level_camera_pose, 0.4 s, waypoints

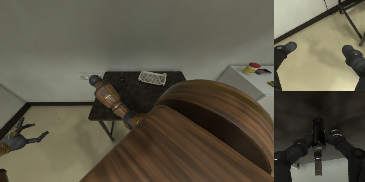R -232 607 560, 15 89 44, -94 -1 34, 14, tips 0 -18 144, 23 91 139, 0 14 146, -23 90 139. L -595 578 212, 5 62 78, 85 38 -36, 76, tips 0 48 145, 23 -102 130, 0 -46 147, -23 -102 130. Camera 671, 0 74 68, 100 0 0
R442652390515589544406499534014t500500500i500500500m500500500r500500500 L351644303505562578585538464076t500500500i500500500m500500500r500500500

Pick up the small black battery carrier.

R437646385494590543423468556000t500513495i500498502m500478490r500496502 L366639319523543587590525464076i500501500r500501500
